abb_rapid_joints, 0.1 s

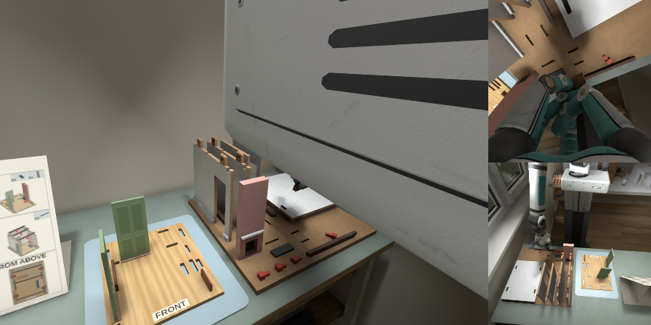R joints 21 52 108 1 20 145, 511 -169 186, 1 1 -100, -98 -22 -1, 4, tips 0 -6 144, -20 7 92, 6 10 147, -6 11 147, 14 4 119. Torso joints 934. Base. Camera 58 258 469, 82 -45 -36, -46 -89 5
MoveAbsJ [20.8,52.4,107.5,1.2,19.7,145.4], vmax, fine, tool0;
g_MoveTo 4.2;
Set_thumb [0.0,-5.7,144.2];
Set_index [-19.8,7.3,91.8];
Set_middle [6.3,10.5,147.3];
Set_ring [-6.5,10.5,147.3];
Set_little [13.9,4.4,118.6];
Set_torso [933.6];
Set_base [0.0,0.0,0.0];

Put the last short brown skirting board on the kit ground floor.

MoveAbsJ [19.1,45.7,111.0,2.0,23.8,132.5], vmax, fine, tool0;
g_MoveTo 0.0;
Set_thumb [0.0,6.9,135.2];
Set_index [-19.6,6.7,93.9];
Set_middle [0.2,-0.9,140.1];
Set_ring [-0.4,-0.8,140.1];
Set_little [16.1,4.9,115.1];
